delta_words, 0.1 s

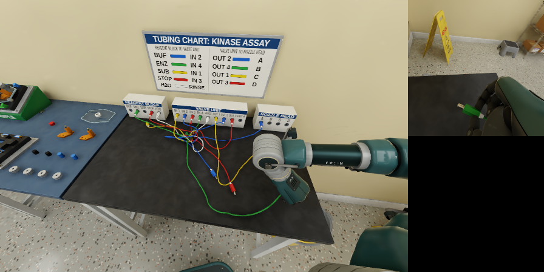R 273 486 222, 16 95 27, 73 7 -68, 2, tips 18 34 107, 19 57 107, 6 45 62, -10 43 55, -22 42 50. Base. Head -12 46. Camera 536, 0 72 69, 100 0 0

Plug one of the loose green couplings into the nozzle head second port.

R left 16 up 13 near 5 ccw 13 close 2t502510495i502492496m500501500r500499501l500500500 B500500500
